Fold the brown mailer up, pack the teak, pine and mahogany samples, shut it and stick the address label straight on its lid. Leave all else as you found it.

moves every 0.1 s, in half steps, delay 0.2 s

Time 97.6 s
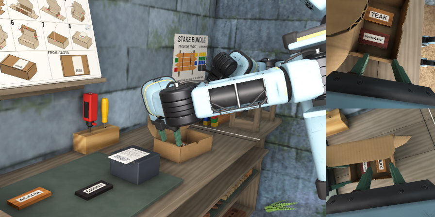C513 R541566571463590524551498586045e623528607 L514598538527591531575500434062e513539445

R532486556495420482500 L475448478
R517490556495422487500 L469434475497500501500
R505502557495422491500 L466432474497500501500
R480508555496424500500 L464428477
R459518552495428506500 L463434479497500501500
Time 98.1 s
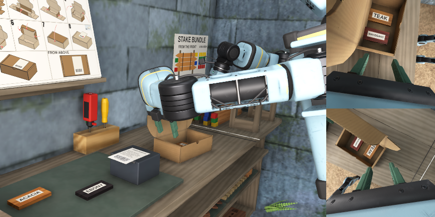C513 R550562586470595495478498597045e638523615 L508585533526592530575500434062e511532441

R453520545493436510500 L456440496
R460516539494448508500 L441454528501502503500
R471522526497462507500 L438470551
R478538505500480504500 L452486548501500503500
R483552488 L473506536
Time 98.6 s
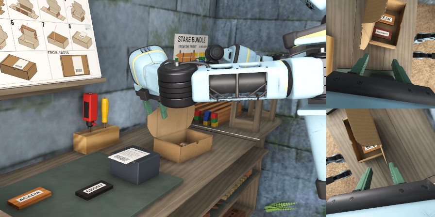C513 R540565599473593474428499570045e630527611 L495569534525592529575501434062e510525448

R486552483e488518492 L495532526e506506527
R489540486 L508550521501500503500e504516515
R494522495 L511554518
L510542516
L506524507
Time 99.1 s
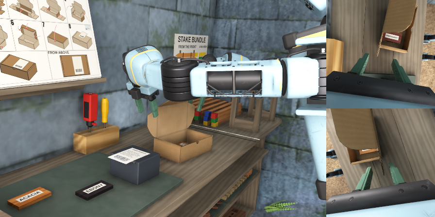C513 R536577597474593473425498566045e627531609 L491575542523593530575502434062e512527456

hold
hold
hold
R500502500500500500460 L500502500500500500460
R500500500500500500460 L500500500500500500460
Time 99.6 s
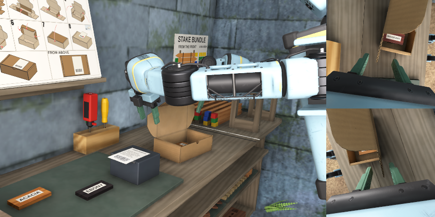C513 R536577597473593473425497566045e627531609 L492579544523593530575503434062e513528457

R500500500500500500461 L500500500500500500460
L500500500500500500460
L500500500500500500470
hold
hold
